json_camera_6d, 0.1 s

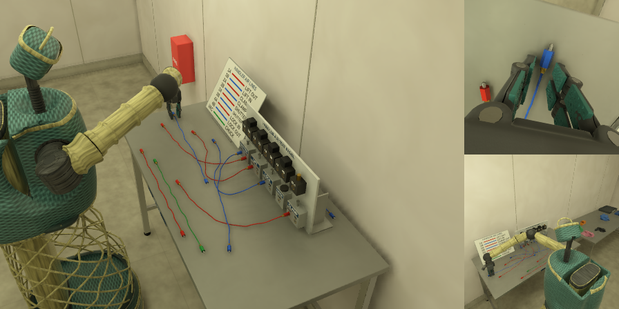R -306 -217 2470, 1 79 61, 94 -22 27, 29. Base. Camera 1368, 0 -79 -61
{"arm": {"position": [-0.306, -0.217, 2.470], "rotation": [-0.347, -0.575, 0.741, 0.938, -0.217, 0.271], "gripper": 0.029}, "base": [0.000, 0.000, 0.000]}

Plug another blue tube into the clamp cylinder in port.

{"arm": {"position": [-0.307, -0.214, 2.473], "rotation": [-0.349, -0.575, 0.740, 0.937, -0.219, 0.272], "gripper": 0.029}, "base": [0.000, 0.000, 0.000]}
